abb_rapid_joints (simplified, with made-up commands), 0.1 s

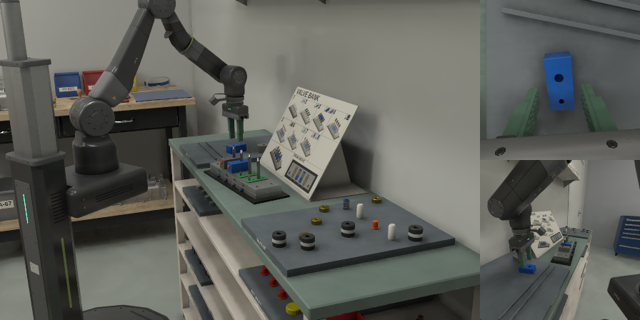R joints 19 43 85 0 52 0, 522 -231 77, 0 0 -100, 33 95 0, 44. Torso joints 493. Base. Camera -1003 -1437 548, 76 59 -28, 61 -79 -3
MoveAbsJ [19.3,43.0,84.7,0.0,52.1,-0.3], v10, fine, tool0;
g_MoveTo 44.3;
Set_torso [492.5];
Set_base [0.0,0.0,0.0];

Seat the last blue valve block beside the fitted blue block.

MoveAbsJ [19.4,45.2,85.4,0.0,49.4,-1.2], v150, fine, tool0;
Set_base [0.1,0.1,0.0];
